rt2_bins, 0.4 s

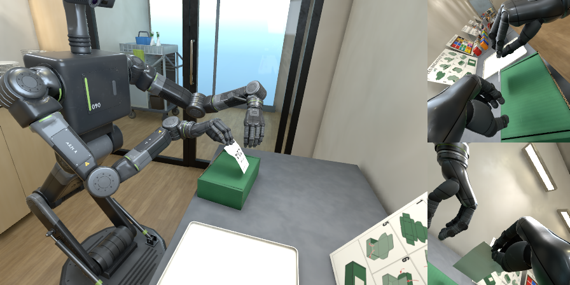R 521 109 200, 87 -8 -49, 50 13 86, 0, tips 14 42 123, 21 52 126, 1 51 125, -11 46 120, -27 49 110. L 559 223 155, 4 -17 -98, -26 95 -18, 20, tips 15 -29 124, 21 -64 126, 4 -64 125, -13 -65 122, -27 -67 109. Base. Camera 745 -619 557, -33 84 -43, 92 39 5

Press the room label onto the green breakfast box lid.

0 125 131 93 127 130 127 255 128 128 128 128 128 128 128 128 128 128 128 128 128 128 128 135 129 126 128 128 128 201 128 128 128 128 128 128 128 128 128 128 128 128 128 128 128 128 128 128
